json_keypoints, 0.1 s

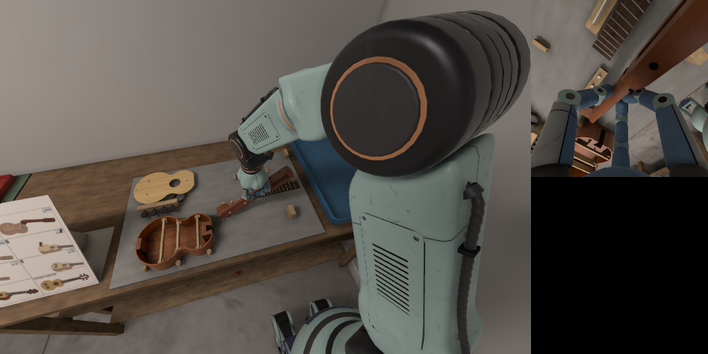R 434 125 115, 10 -4 -99, -98 -16 -9, 10, tips 0 -18 145, 6 9 142, -6 8 142. Base. Camera 48 190 667, 62 -16 -77, -26 -97 0
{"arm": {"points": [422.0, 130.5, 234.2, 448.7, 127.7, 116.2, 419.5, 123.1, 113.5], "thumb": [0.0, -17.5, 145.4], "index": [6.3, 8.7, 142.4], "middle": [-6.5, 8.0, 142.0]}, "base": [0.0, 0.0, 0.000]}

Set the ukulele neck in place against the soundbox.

{"arm": {"points": [419.1, 129.2, 232.2, 441.0, 125.7, 113.8, 421.3, 122.5, 112.0], "thumb": [0.0, -6.7, 140.0], "index": [0.7, 1.0, 137.7], "middle": [-2.5, 1.0, 138.9]}, "base": [0.0, -0.1, 0.000]}
